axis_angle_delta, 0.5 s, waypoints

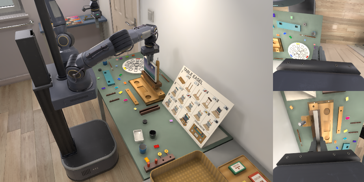R 527 -209 222, 0 0 -100, -100 0 0, 10. L 337 336 331, 0 0 -100, 0 100 0, 2. Base. Camera -22 -1257 911, 31 73 -62, 91 -41 -4

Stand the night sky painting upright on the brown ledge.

right position: 0.0 -0.1 -0.5; rotation: -0.60 0.51 0.62 0.7; gripper: 0.7
left position: 0.0 0.0 0.0; gripper: 0.6
base: 0.0 0.0 0.0
